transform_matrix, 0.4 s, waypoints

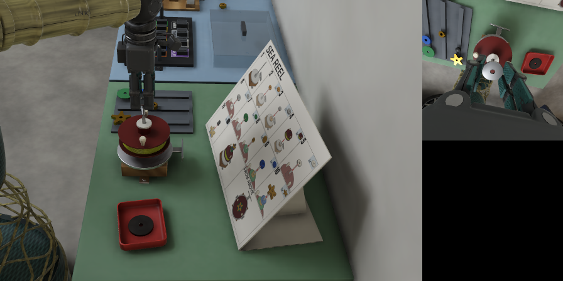R 593 80 208, -1 -1 -100, 27 -96 0, 38. Camera 926 -758 881, -15 73 -67, 97 25 6
matrix: 0.962 0.275 -0.006 0.593 0.275 -0.962 -0.006 0.080 -0.008 0.005 -1.000 0.208; gripper: 0.038

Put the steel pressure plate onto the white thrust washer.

matrix: 0.961 0.275 -0.006 0.594 0.275 -0.961 -0.006 0.080 -0.008 0.004 -1.000 0.195; gripper: 0.030
